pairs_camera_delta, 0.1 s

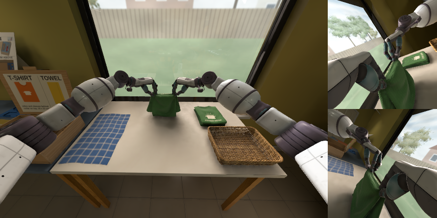R 80 -116 793, -43 55 72, -72 -69 10, 0, tips 17 46 153, 25 65 155, 5 65 154. L -69 -118 802, 43 56 71, -74 67 -9, 1, tips 19 -43 154, 25 -65 155, 6 -65 155. Base. Head 0 35. Camera 580, 0 -82 -57

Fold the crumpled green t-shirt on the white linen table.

R: position x=+0 y=+21 z=-10 rotation rx=+0.0 ry=-0.1 rz=-0.1 thumb thumb_x=+7 thumb_y=+29 thumb_z=-11 index index_x=+3 index_y=-22 index_z=-9 middle middle_x=+1 middle_y=-8 middle_z=-4 | L: position x=+0 y=+21 z=-10 rotation rx=-0.1 ry=+0.1 rz=+0.0 grip=-1 thumb thumb_x=+5 thumb_y=-30 thumb_z=-11 index index_x=+4 index_y=+22 index_z=-8 middle middle_x=+0 middle_y=+9 middle_z=-5 | base forward=+0 left=+0 turn_left=+0.0
